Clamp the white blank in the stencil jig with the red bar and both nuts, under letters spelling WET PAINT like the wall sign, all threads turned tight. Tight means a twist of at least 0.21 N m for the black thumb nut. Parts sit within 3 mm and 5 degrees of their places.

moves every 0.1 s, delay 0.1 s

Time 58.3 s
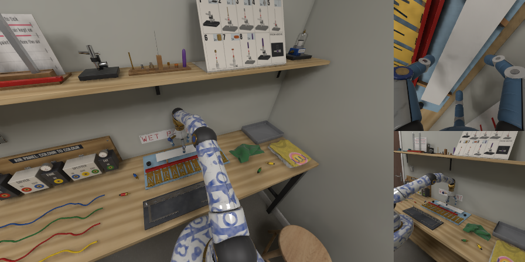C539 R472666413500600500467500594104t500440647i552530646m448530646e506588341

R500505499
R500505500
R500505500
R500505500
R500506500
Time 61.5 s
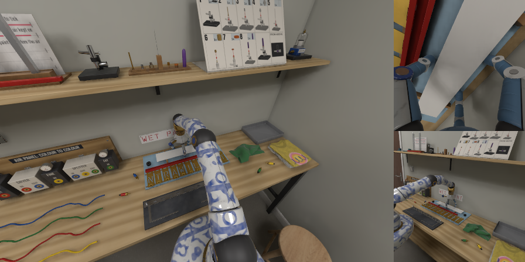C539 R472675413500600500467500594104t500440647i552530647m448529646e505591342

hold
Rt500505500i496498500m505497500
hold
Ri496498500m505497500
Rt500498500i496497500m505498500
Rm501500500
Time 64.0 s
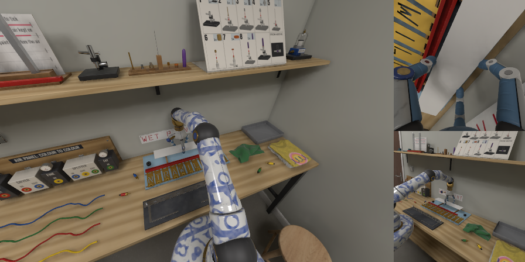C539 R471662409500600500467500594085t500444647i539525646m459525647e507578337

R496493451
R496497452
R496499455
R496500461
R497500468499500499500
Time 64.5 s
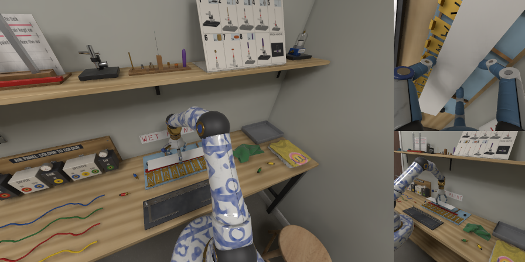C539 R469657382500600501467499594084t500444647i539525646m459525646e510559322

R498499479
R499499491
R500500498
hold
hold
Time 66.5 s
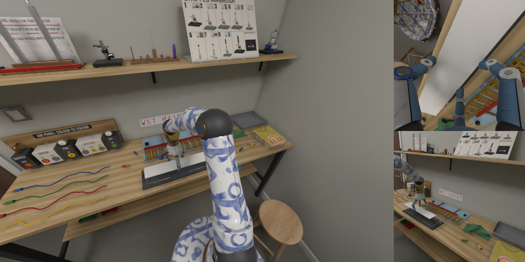C539 R468658372501600500466500594084t500444647i539525646m459525646e510554316

hold
hold
hold
R501508499
R502517499
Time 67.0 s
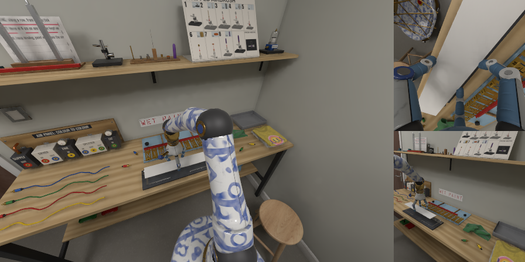C539 R468658372501600500466501594084t500444647i539525646m459525646e510554316

R502520500
R501518499500500501500
R501512499
R501504500
R500501500
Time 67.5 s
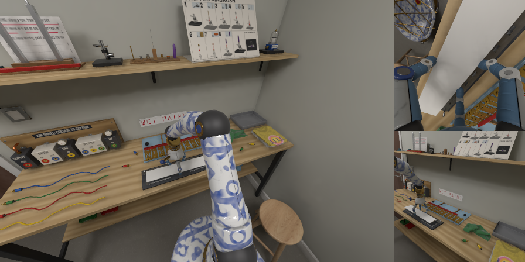C539 R468666372501600500467501594084t500444647i539525646m459525646e509557320

hold
hold
Ri496493500
hold
hold
R501504499i494494499
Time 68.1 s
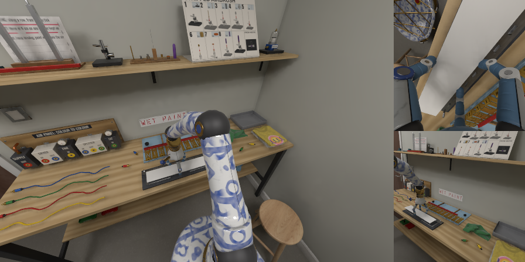C539 R468667372500600500467500594085t500444647i539525647m459525646e509557320

R501509498500499499500
R500512499
R500513500
R500510500
R500507500
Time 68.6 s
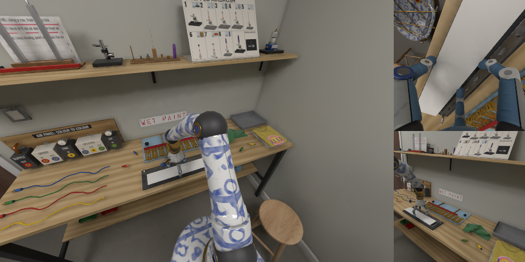C539 R469672372501600500466501594084t500444647i539525647m460525646e508559322

R500503500t500506500i499497500m501498500
Rt500501500i507501500m494501500
Rt500497500i512504500m490504500
Ri512504500m489504500
Rt500497500i511504500m491503500
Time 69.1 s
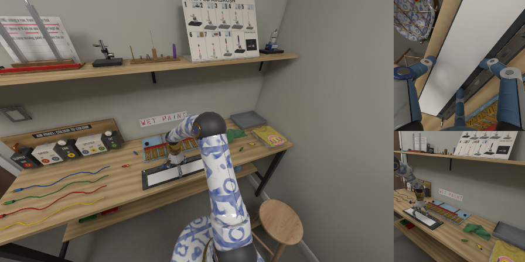C539 R469674372501600500466501594091t500443647i544527647m455527647e507560323

R500500500t500499500i504502500m497501500
hold
R500499500501500501500i499500500
R501497499505500502500
R501494498510500504500
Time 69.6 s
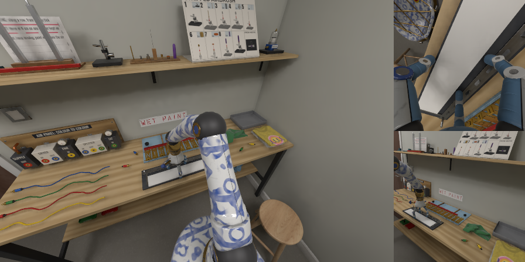C539 R469674372501600500466500594104t500440647i552530647m448530647e508560322

R501492496514500505500
R503491496516500506500
R503490496517500507500
R503491495517501506500
R502492495514501505500
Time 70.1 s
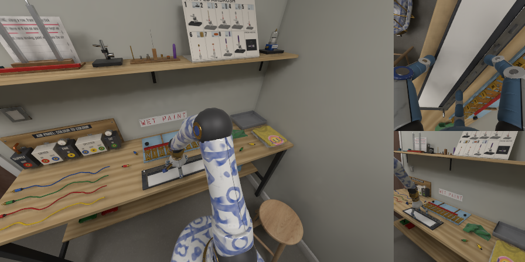C539 R469670371491596526467472590104t500441647i552530647m448530647e508550310

R501494496511500505500
R501496498507500503500
hold
hold
hold
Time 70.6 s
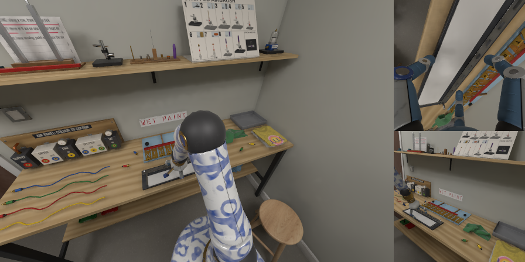C539 R470667370485589543470455584104t500441647i552530647m448530647e501546300

R500497499
R499495497
R491493494501500500500
R480492492
R466493488
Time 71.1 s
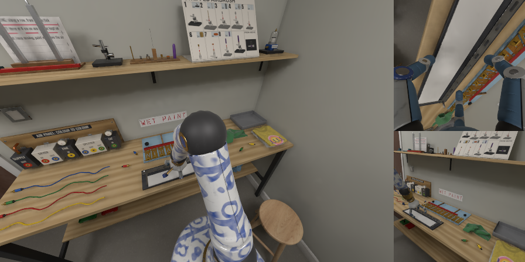C539 R468665368485589543470454584104t500441647i552530647m448530647e500545297

R456497485
R452500484
R455502485
R464506488
R473510491500500500500
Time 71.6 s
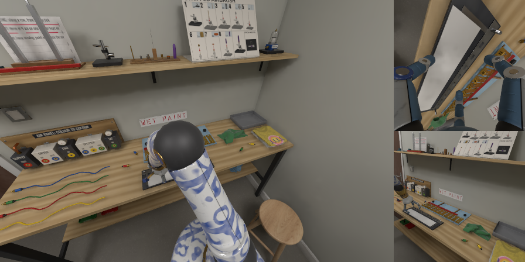C539 R445664360485589543470454584104t500441647i552530647m448530647e488547291

R486507495
R496502498
hold
hold
hold
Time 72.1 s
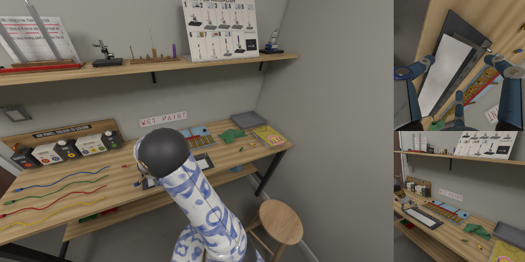C539 R438667358485589543470454584104t500441647i552530647m448530647e482550290

R500502500
R500503501
R500502503
R500501504
R500500505
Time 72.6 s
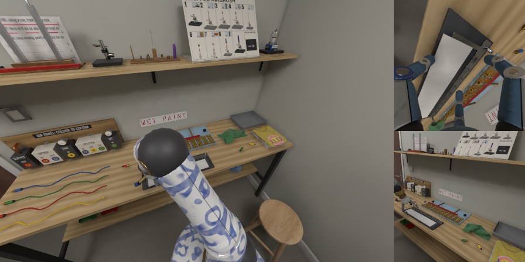C539 R438668358485589543470454584104t500440647i552530647m448530647e482550291

R499500505
R499500505
R500500506
R500500506e503501507
R499500506
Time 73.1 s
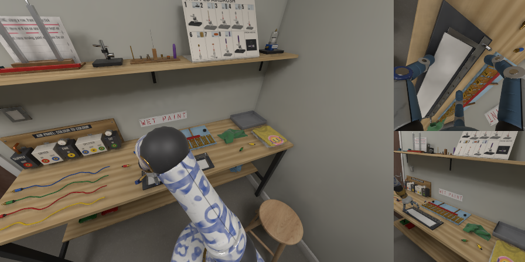C539 R438668361485589543470455584105t500439647i552530647m448530647e482551293

R499500507t500502500
R499500507t500504500
R500500500500500500500t500506501
Rt500508501
Rt500508501
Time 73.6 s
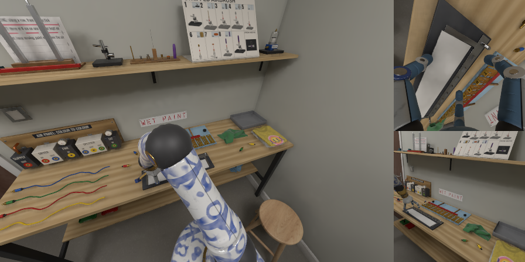C539 R437668362485590542471456585106t500437646i552530647m448530647e484551296

hold
Rt500507501
Rt500506500
R500501501
R501499500502499501500t500503500
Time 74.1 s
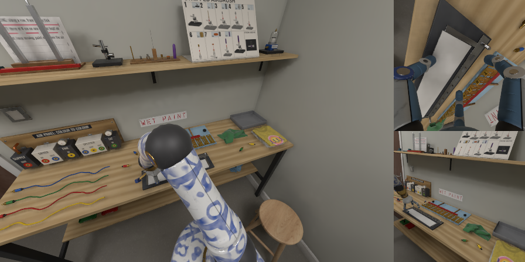C539 R437667362485590542470456585103t500442647i552530647m448530647e484551295

R502496499
R510493501502499501500t500502500
R519492505t500499500
R532494509t500497500
R542497513t500496500
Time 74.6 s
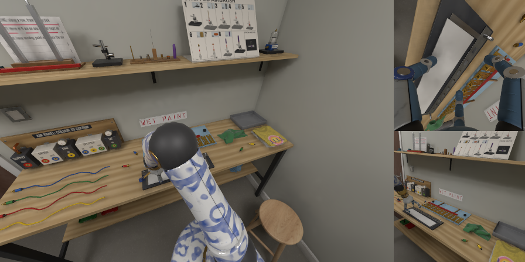C539 R444665363484588544470453583102t500444647i552530647m448530647e487549293

R548499515
R550499516
R550499516499500500500
R550500515
R550500515
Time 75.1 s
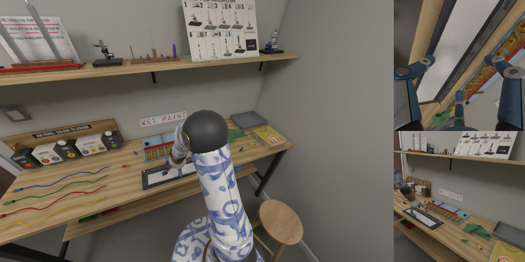C539 R471664372484588544470453583104t500441647i552530647m448530647e502545299

R550500516
R549501515
R546503514
R537507512
R528510509
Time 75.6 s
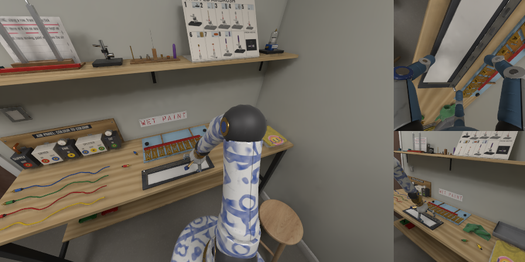C539 R494665379484588544470453583104t500441647i552530647m448530647e523545305

R515507505
hold
R501500500
hold
hold
R500501500
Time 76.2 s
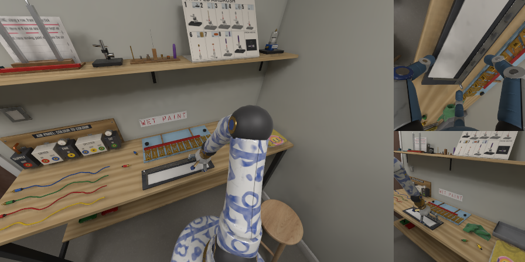C539 R502668382484588544470453583104t500441647i552530647m448530647e529547308

R500503501
R499502502
R498501504
R498500505
R498500505
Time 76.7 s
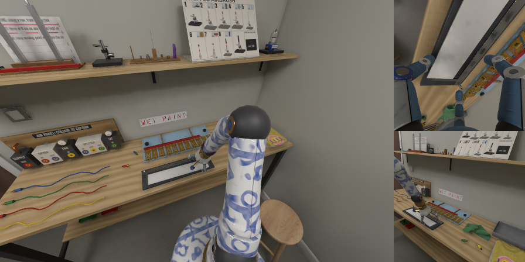C539 R502668383484589544470453583104t500440647i552530647m448530647e528548309

R498500506t500501500
R498501506
R500500500500500500500t500505501
hold
Rt500506501
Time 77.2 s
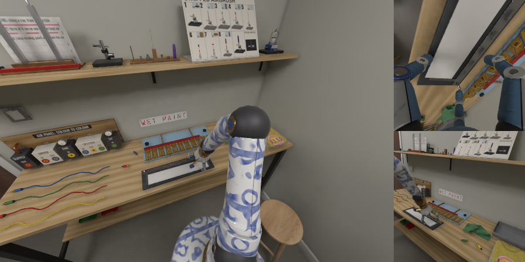C539 R501668384485589542469455584107t500436646i552530647m448530647e529549310

Rt500506500
hold
R499500502t500506500
R499500502501500501500t500507500
R498498505502500502500
R495495511
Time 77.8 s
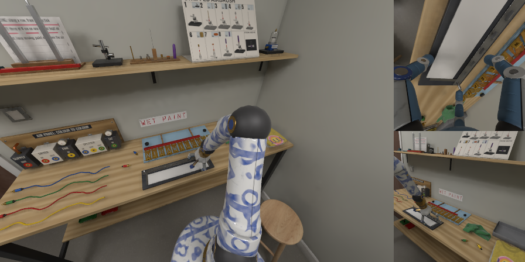C539 R501668384484589542470455584106t500438646i552530647m448530647e529549310

R490493510t500510501
R485491504t500515501
R479493494t500508501
R471495488t500497500
R464498486t500494500
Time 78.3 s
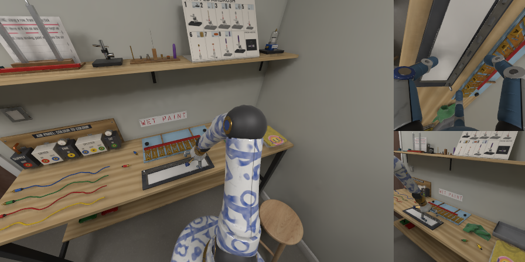C539 R495665385483588544470453583100t500446647i552530647m448530647e526548309

R461499485
R462500485
R464501486
R470503488
R478505491
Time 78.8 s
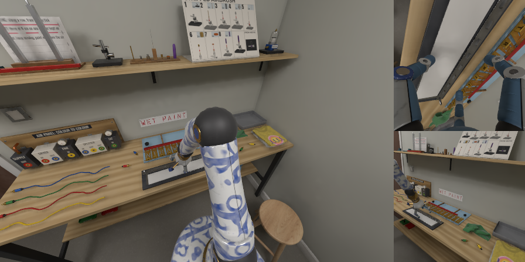C539 R473665377483588544470453583104t500441647i552530647m448530647e508546304

R487505495
R494503498
R498501499
hold
hold
hold
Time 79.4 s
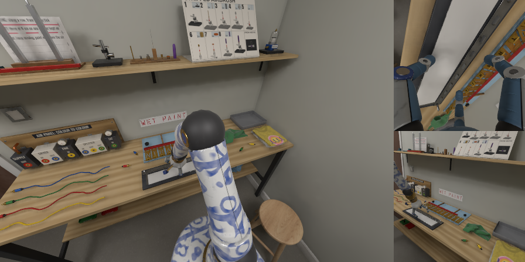C539 R468667374483588543470453583103t500441647i552530647m448530647e501547303

hold
R501498499
R500497497
R494494495
R486493493
R476494490
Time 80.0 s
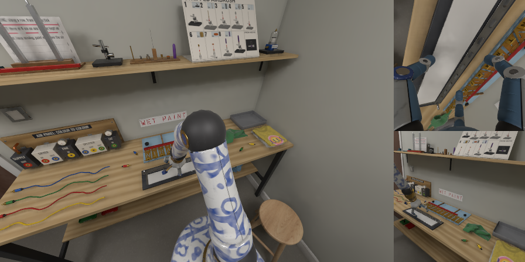C539 R466665373483588544470453583104t500441647i552530647m448530647e502546301

R467496487
R462498485
R460499485
R462501486
R466503487501501500500
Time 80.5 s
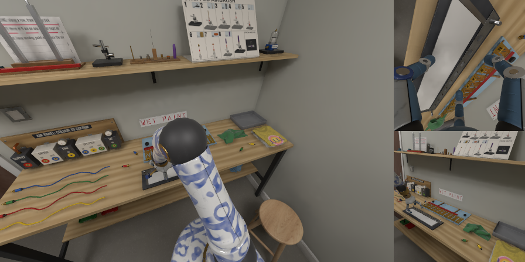C539 R447664365483588543470453583104t500441647i552530647m448530647e491547295

R473506489
R480507492
R490505496
R497502499
hold
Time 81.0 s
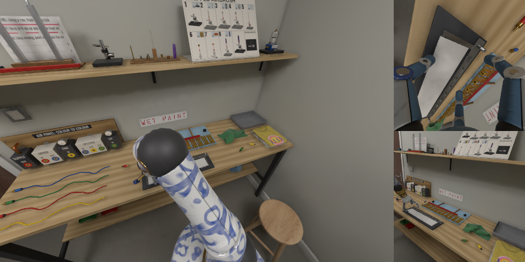C539 R435666361483588544471453583104t500441647i552530647m448530647e481551291

hold
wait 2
R501501500
R500502500
R499503501
R499501503
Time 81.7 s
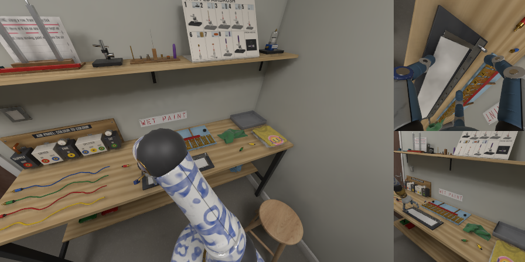C539 R436667361483588544471453583104t500441647i552530647m448530647e481551291

R499500505
R499500505
R498500505
R498500505e503501508
R498501506e502502507
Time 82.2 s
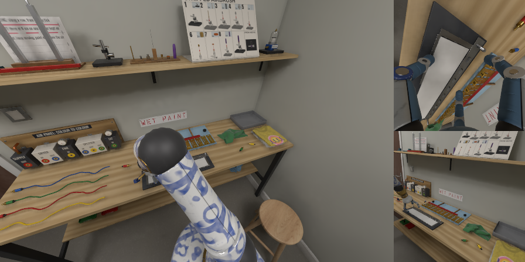C539 R435667363483588544471453583105t500439647i552530647m448530647e481552293

R498501507t500503500e499502504
R500500500500500500500t500506501
Rt500508501
R500501500t500508501
Rt500508500
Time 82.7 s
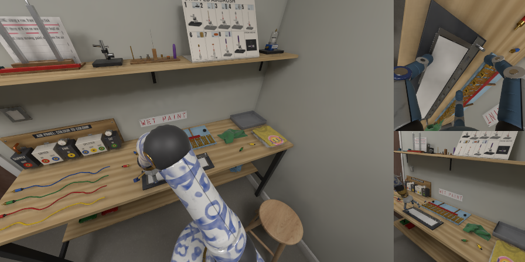C539 R435667363484589543471454584106t500437646i552530647m448530647e482552296

hold
Rt500508500
Rt500509501
R500498501
R501496500501500500500t500510501
R507494501t500505500
R514492503t500497500
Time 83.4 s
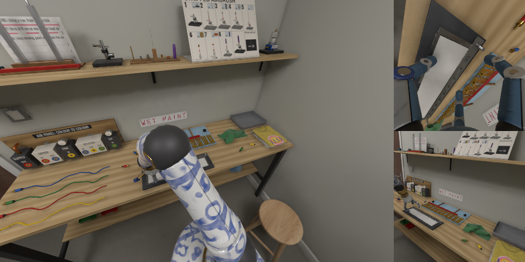C539 R435667363484589543471454584102t500444647i552530647m448530647e483552295

R523494506t500494500
R532497509
R538498511
R541499512
R540501511
